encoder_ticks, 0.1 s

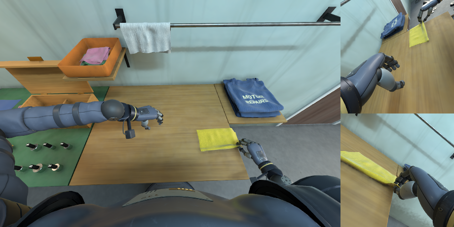R joints -41 13 33 107 -71 36 96, 327 -407 818, 57 14 -81, 81 8 58, 0, tips 16 43 122, 20 58 125, 4 58 125, -13 54 122, -28 56 109. L joints 75 52 -96 128 58 -41 21, 407 63 962, 5 -9 -100, -44 89 -10, 44, tips 15 -18 124, 21 -76 126, 4 -76 126, -13 -77 122, -28 -78 109. Torso joints 753. Base. Head -3 54. Camera 123 -4 1454, 58 -3 -81, -5 -100 0
1585,2194,2428,3261,1236,2456,3144,0,16,43,122,20,58,125,4,58,125,-13,54,122,-28,56,109,2903,2644,958,3503,2705,1582,2283,44,15,-18,124,21,-76,126,4,-76,126,-13,-77,122,-28,-78,109,753,0,0,2048,2016,2668

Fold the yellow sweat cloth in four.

1585,2198,2427,3264,1233,2452,3151,6,15,35,123,20,61,125,4,63,125,-13,62,122,-28,63,109,2903,2643,958,3503,2704,1582,2284,43,15,-18,124,21,-76,126,4,-76,126,-13,-77,122,-27,-79,109,753,0,0,2048,2017,2668
